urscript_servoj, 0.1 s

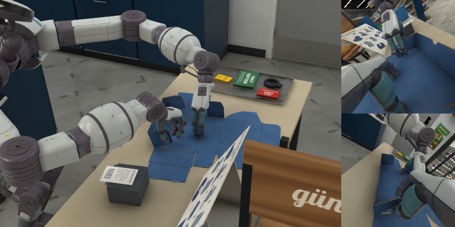R joints 123 45 -88 98 96 -50 -14, 793 -65 49, 3 5 -100, 44 89 6, 31, tips 22 32 154, 30 83 155, 6 83 155. L joints 125 31 -93 69 121 -62 -57, 882 68 22, 1 -1 -100, -6 100 -1, 90, tips 22 -3 153, 30 -114 155, 6 -113 154. Torso joints 279. Base. Camera 1119 -1366 1084, -20 80 -57, 98 21 -4
servoj([2.1421, 0.7790, -1.5380, 1.7084, 1.6781, -0.8766, -0.2374]) # right
rq_move(189) # right
set_thumb([0.022, 0.032, 0.154]) # right
set_index([0.030, 0.083, 0.155]) # right
set_middle([0.006, 0.083, 0.155]) # right
servoj([2.1788, 0.5440, -1.6301, 1.2033, 2.1149, -1.0878, -1.0034]) # left
rq_move(62) # left
set_thumb([0.022, -0.003, 0.153]) # left
set_index([0.030, -0.114, 0.155]) # left
set_middle([0.006, -0.113, 0.154]) # left
set_torso([0.279])
set_base([0.000, 0.000, 0.0000])

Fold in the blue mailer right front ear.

servoj([2.0976, 0.7355, -1.4908, 1.6728, 1.7917, -0.8960, -0.4449]) # right
rq_move(194) # right
set_thumb([0.022, 0.035, 0.153]) # right
set_middle([0.006, 0.082, 0.154]) # right
servoj([2.1629, 0.5291, -1.6402, 1.1811, 2.1130, -1.0944, -1.0132]) # left
rq_move(63) # left
set_thumb([0.022, -0.007, 0.154]) # left
set_index([0.030, -0.113, 0.155]) # left
set_middle([0.005, -0.122, 0.156]) # left
set_torso([0.277])
set_base([0.000, 0.000, 0.0003])
